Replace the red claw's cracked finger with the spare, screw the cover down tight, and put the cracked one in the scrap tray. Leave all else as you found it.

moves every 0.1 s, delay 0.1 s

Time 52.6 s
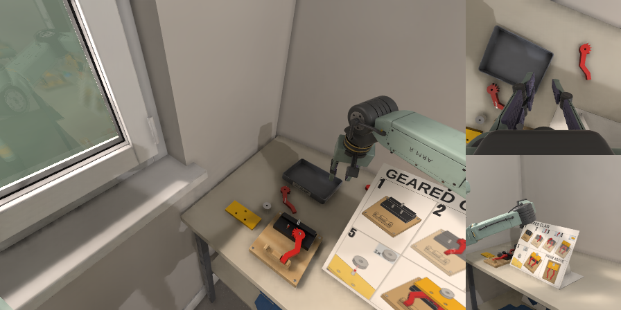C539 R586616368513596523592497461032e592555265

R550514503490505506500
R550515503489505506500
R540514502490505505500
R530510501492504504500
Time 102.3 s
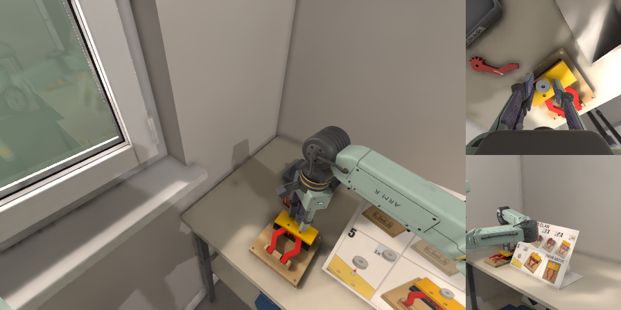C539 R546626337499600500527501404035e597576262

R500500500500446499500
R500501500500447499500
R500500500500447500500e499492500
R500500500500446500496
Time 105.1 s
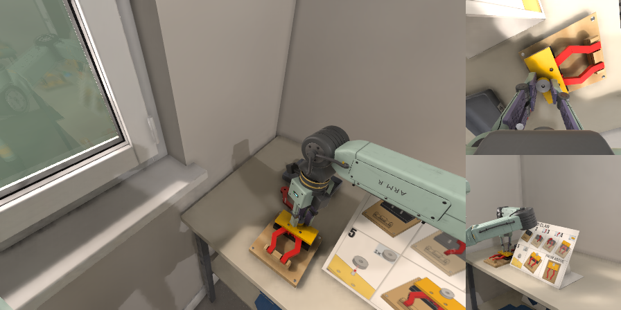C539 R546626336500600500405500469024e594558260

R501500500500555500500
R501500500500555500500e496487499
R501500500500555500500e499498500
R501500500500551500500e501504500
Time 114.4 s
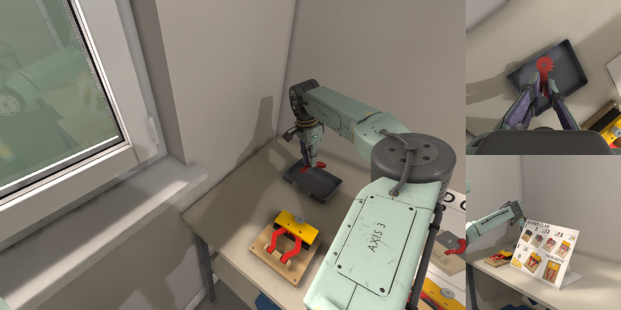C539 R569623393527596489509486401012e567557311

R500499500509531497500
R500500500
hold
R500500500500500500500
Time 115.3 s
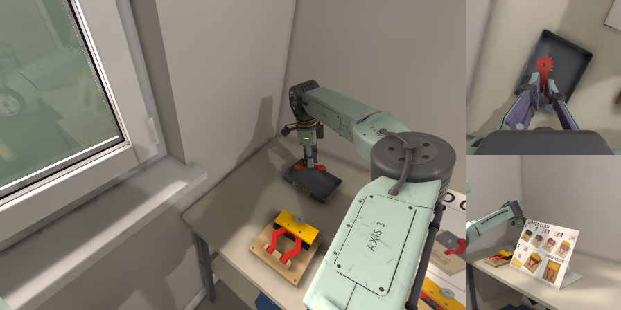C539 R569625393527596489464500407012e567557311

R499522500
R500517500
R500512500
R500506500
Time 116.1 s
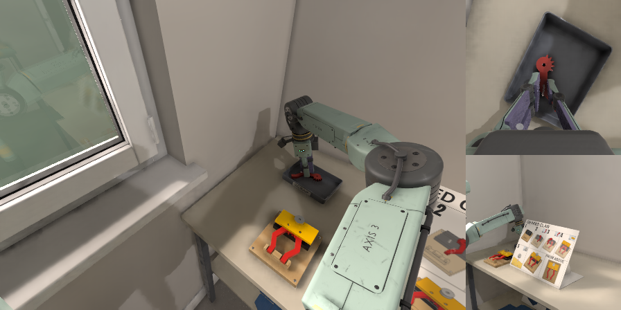C539 R568635393528595490465500406012e567562312

hold
hold
R500498500
R500488500
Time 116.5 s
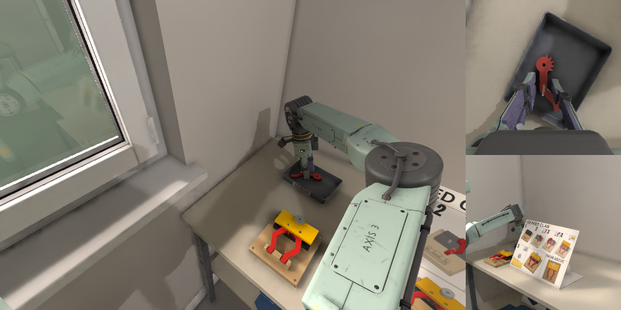C539 R568635393528595490465500406029e567562312

R500477500
R499470498501500501500
R498469496503500502540
R496472491507499503540
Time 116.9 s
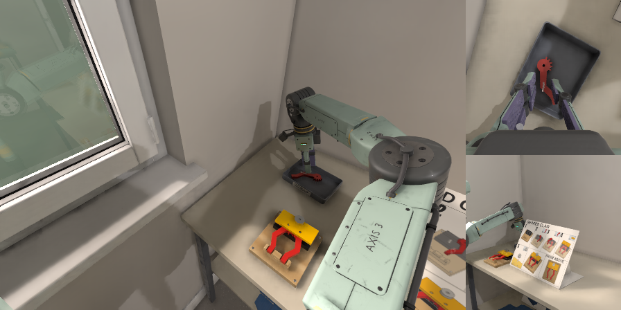C539 R568627393527596491465501406029e567558310

R494475486511498504540
R493479482514498505500e530490460
R492483481515498506500e533501456
R492485481516498506500e529502455
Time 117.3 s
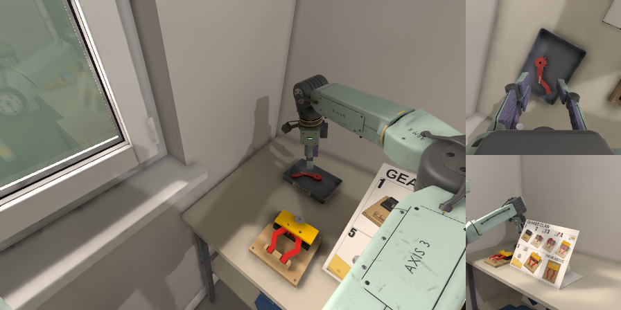C539 R566616388523597507467514407053e577551297

R492485482515499505500
R493487485512499505500
R494491489509499504500
R497496494
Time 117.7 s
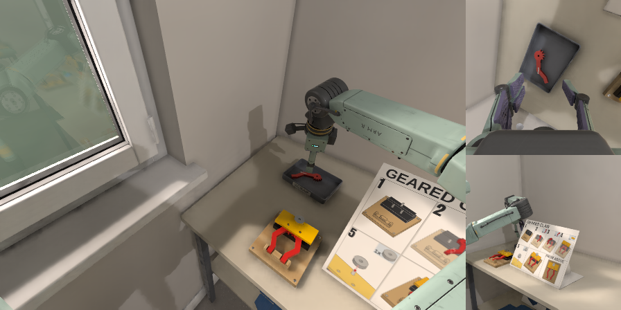C539 R562609380515595529468532411070e587550279

R499499498501499501500
hold
hold
hold
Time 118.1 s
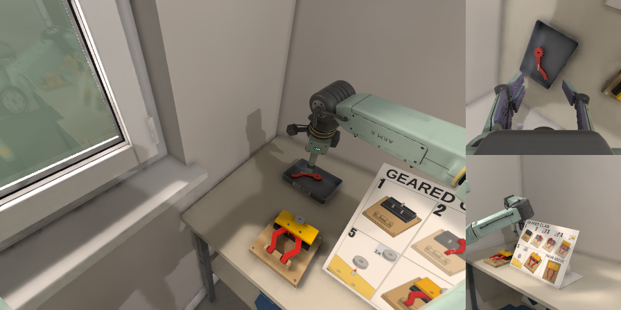C539 R561608378513593533468536412070e588551275

hold
hold
hold
hold
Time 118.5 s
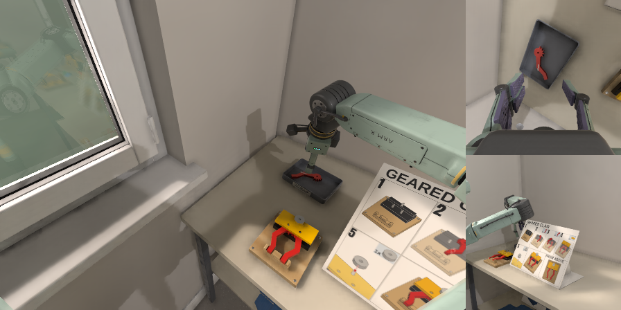C539 R561608378513594533468535412070e588551275

hold
hold
hold
hold
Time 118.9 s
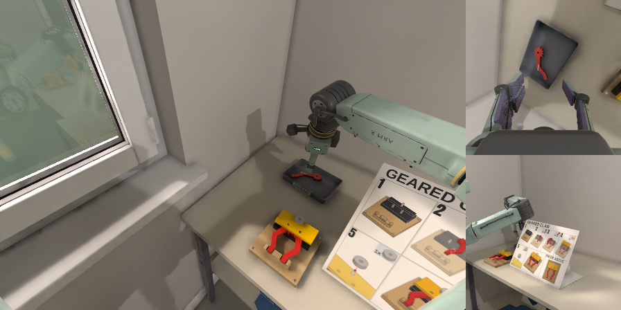C539 R561608378513594533468535412070e588551275

done
